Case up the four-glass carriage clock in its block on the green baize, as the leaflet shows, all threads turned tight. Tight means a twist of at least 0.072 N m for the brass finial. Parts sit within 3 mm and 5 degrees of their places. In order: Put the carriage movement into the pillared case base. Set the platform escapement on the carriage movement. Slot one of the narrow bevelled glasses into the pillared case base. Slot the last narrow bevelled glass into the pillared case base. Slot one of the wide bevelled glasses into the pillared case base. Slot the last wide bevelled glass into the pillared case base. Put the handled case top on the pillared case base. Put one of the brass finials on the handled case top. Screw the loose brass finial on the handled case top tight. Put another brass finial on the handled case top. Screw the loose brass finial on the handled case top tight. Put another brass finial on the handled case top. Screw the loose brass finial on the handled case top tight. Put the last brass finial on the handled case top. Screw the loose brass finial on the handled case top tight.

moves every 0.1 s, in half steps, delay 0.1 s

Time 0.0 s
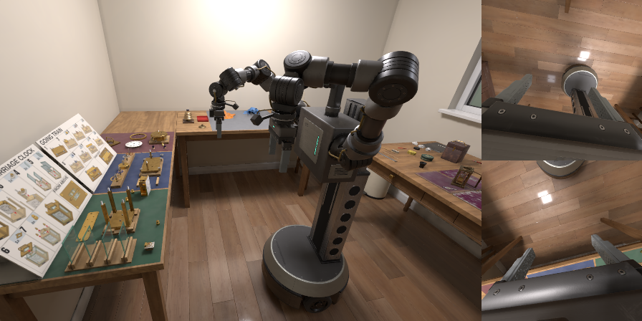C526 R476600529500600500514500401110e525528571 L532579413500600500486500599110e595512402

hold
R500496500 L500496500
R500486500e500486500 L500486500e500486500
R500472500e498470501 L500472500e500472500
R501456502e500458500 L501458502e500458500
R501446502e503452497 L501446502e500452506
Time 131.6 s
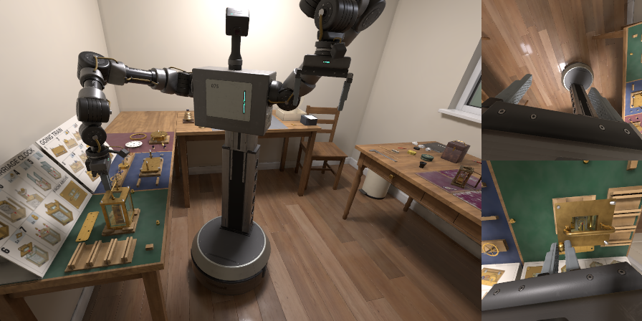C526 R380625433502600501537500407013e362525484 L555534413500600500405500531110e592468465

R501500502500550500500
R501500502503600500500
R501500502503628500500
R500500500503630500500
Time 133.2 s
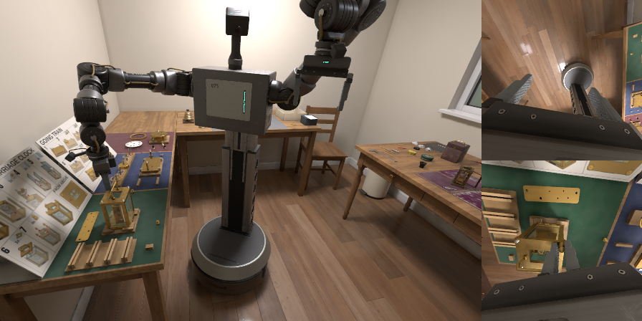C526 R380625433502600501458500591013e358534486 L555534413500600500405500531110e593467464

R500500500503628500500
R500500500503630500500e503494497
R500500500503628500500e503496497
R500500500506630500500
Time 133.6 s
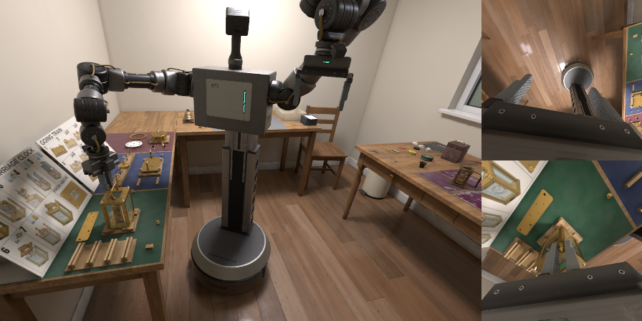C526 R380625433502600500543499590013e358534486 L555534413500600500405500531110e593467464

R500500500504630499500e502500499
R500500500503630500500
R500500500503630500500e503494497
R500500500503630500500e502498499
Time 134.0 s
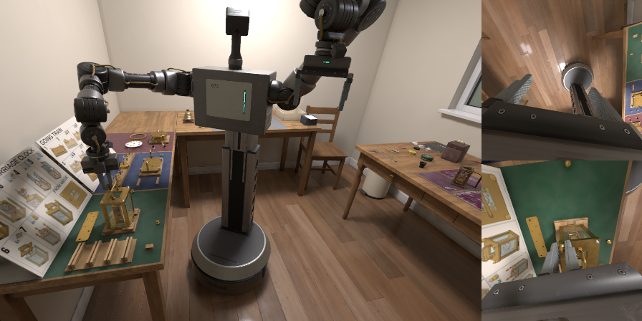C526 R380625433502600500597498523013e358534486 L555534413500600500405500531110e593468464

R500500500503628500500
R500500500503620500510
R500500500502580499506
R500500500500536500500
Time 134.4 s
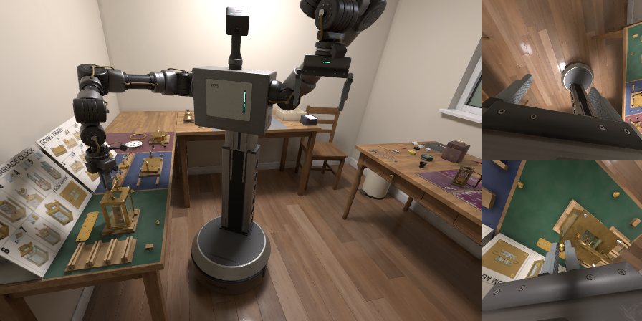C526 R380625433502600501583499444013e358535486 L555534413500600500405500531110e593467464

hold
hold
hold
hold
R501500502499450498500e503486500
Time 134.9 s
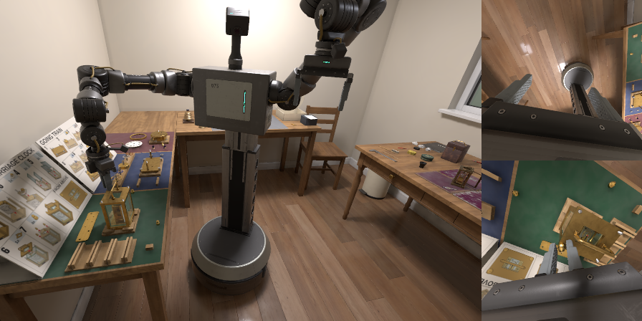C526 R380625433502600501578499437019e358536486 L555534413500600500405500531110e593467464

R501500502499402498500
R500498500497376500500
R500498500497372500500e508478494
R500500500497370500500
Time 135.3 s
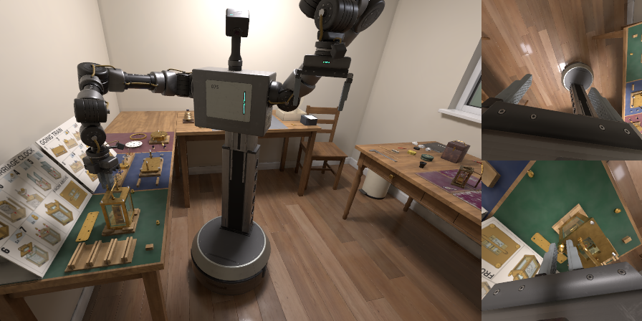C526 R380625433502600501599498485019e358533486 L555534413500600500405500531110e592468465

R500500500497370500500
R500500500497372500500e510478494
R500498500497370500500
R500498500497372500500e504486499
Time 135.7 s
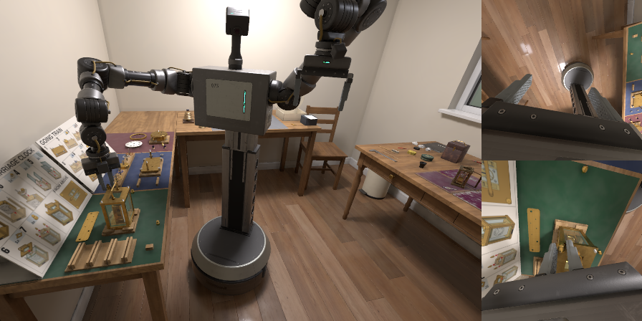C526 R380625433502600501566498575019e360528484 L555534413500600500405500531110e593468464

R501500502497372500500
R500500500497370500500e500500500
R500500500497370500500
R500500500497370500500e495504504
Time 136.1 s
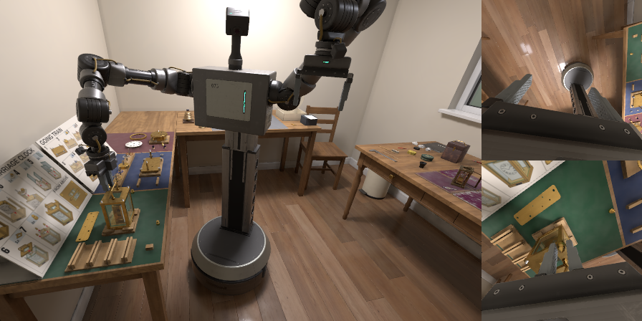C526 R380625433502600501495499600019e361527484 L555534413500600500405500531110e593468464

R500500500497370500500
R500498500497372500500e498502501
R500498500497372500500
R500500500497372500500e498502501
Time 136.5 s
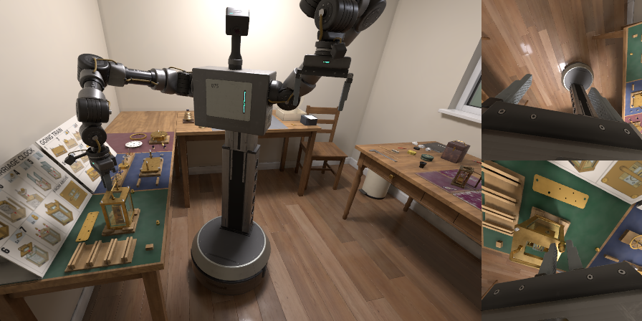C526 R380625433502600501419501559019e361527484 L555534413500600500405500531110e593468464

R500500500497370500500e497502503
R500500500497370500500
R500500500499372498500e500500500
R500498500499370498500
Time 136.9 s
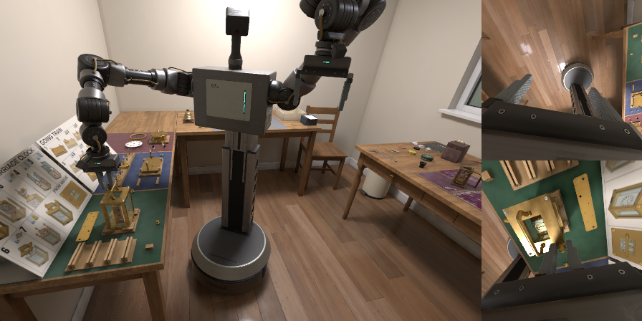C526 R380625433502600500403502475019e361527484 L555534413500600500405500531110e593468464

R500500500497370500500e495504504
R500498500497370500500
R500500503497372500500e498502501
R500500500497372500500
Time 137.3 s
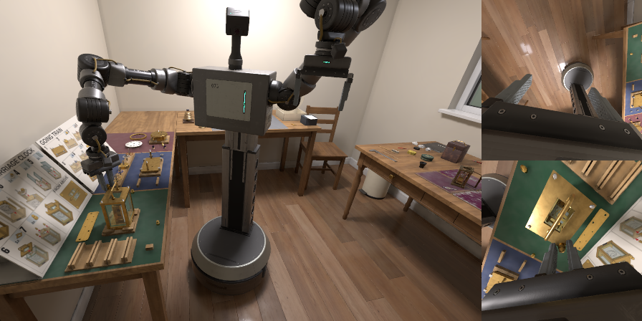C526 R380625433502600501469501405019e361526484 L555534413500600500405500531110e593468464

R500500500497378500481
R500500500499418498500
hold
R500500500500494500500
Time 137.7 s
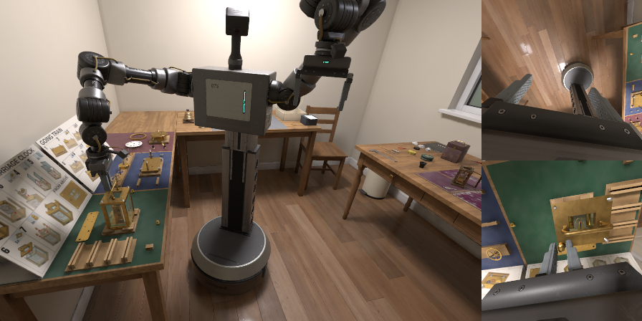C526 R380625433502600501534500406013e361525484 L555534413500600500405500531110e593468464

hold
hold
R500500500500550500500
R500500500503598500500
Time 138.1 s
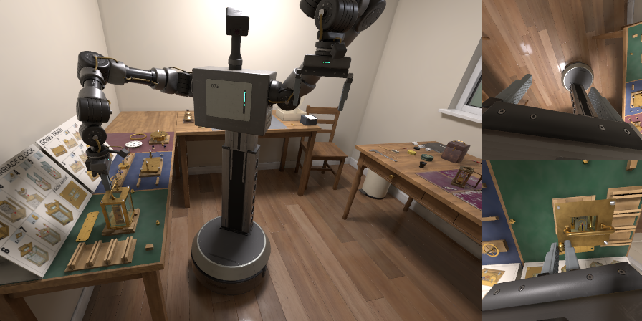C526 R380625433502600500527500404013e361525484 L555534413500600500405500531110e593468464

R500500500503626500500
R500500500503628500500
R500500500503630500500
R500500500503630500500
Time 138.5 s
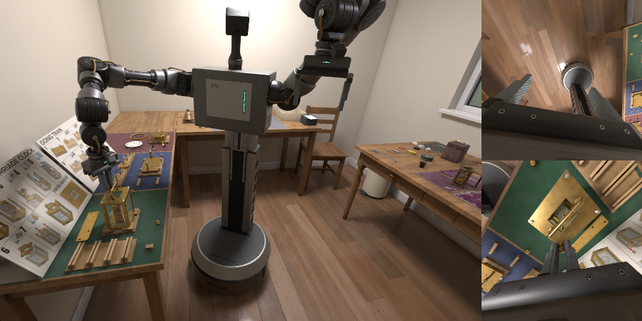C526 R380625433502600500453501412013e360529485 L555534413500600500405500531110e593468465

R501500502503628500500
R501500502503628500500e497516500
R501500502504630499500e498500501
R501500502504630499500
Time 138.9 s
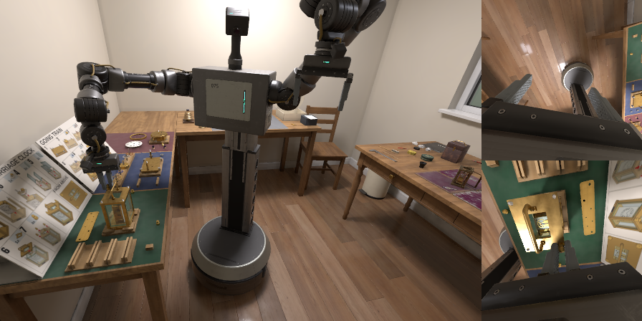C526 R380625433502600500400502492013e358533486 L555534413500600500405500531110e593467464

R501500502503628500500e503498497
R501500502503628500500
R501500502503628500500e503494497
R501500502503628500500e502498499
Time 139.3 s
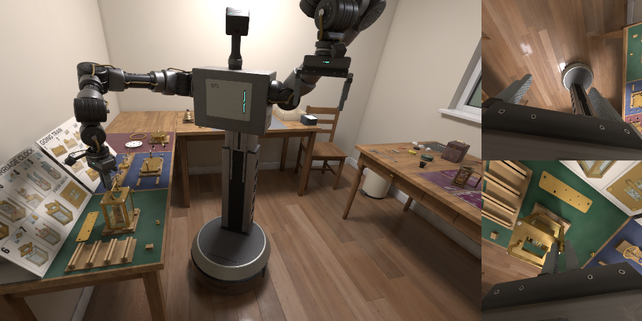C526 R380625433502600500431501572013e358533486 L555534413500600500405500531110e593468464

R501500502503628500500
R501500502503630500500e502500499
R503500500504628499500
R503500500504630499500e505492496
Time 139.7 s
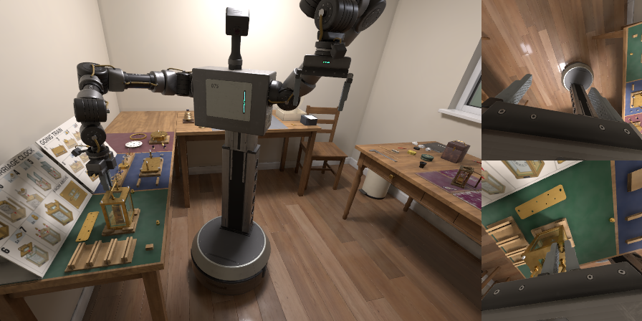C526 R380625433502600500501500600013e358534486 L555534413500600500405500531110e593468464

R503500500503628500500
R503500500503628500500e498500501
R503500500503628500500e500496500
R502500499504630499500
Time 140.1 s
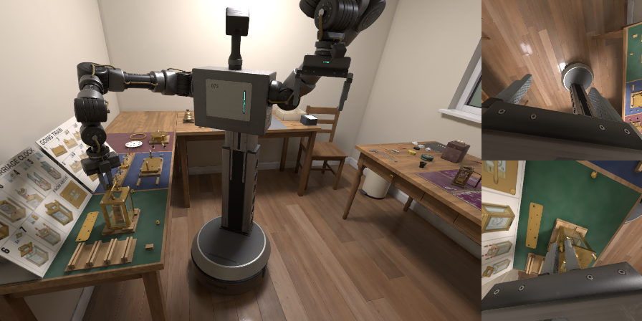C526 R380625433502600500578499563013e358534486 L555534413500600500405500531110e593468465

R502500499504628499500e502496499
R502500499502630499500
R502500499503630500500e495506504
R502500499503620500510
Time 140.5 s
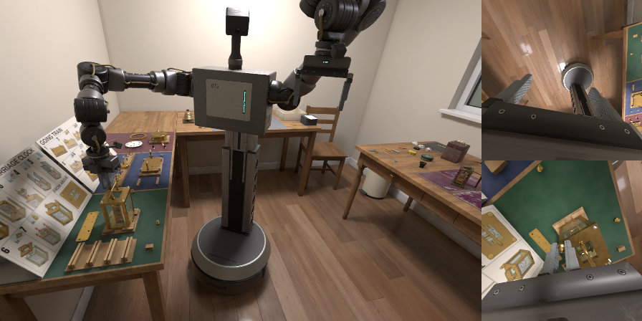C526 R380625433502600501598498479013e358533486 L555534413500600500405500531110e593468464

R500500500502580499506
R500500500500536500500
hold
R500500500
